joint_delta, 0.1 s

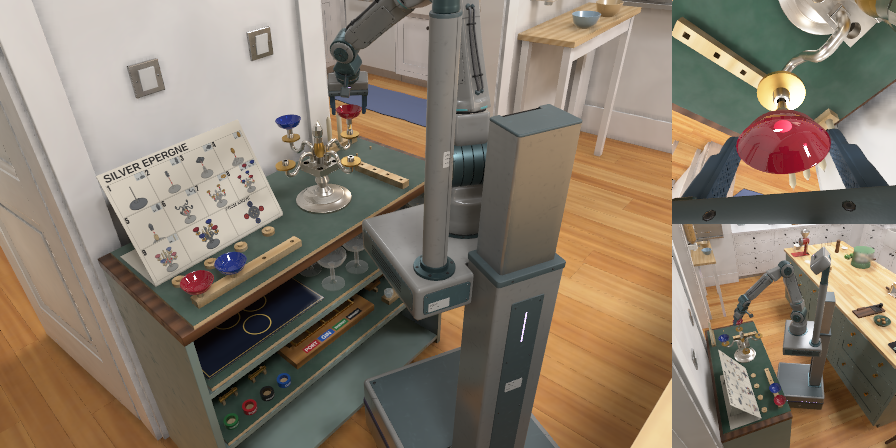R joints 15 12 39 117 -35 40 67, 523 106 260, 37 -12 -92, 35 94 2, 77. Torso joints 548. Base. Camera -857 610 839, 79 -25 -55, -34 -94 -7

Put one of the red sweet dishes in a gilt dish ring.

R499503496509495485507490
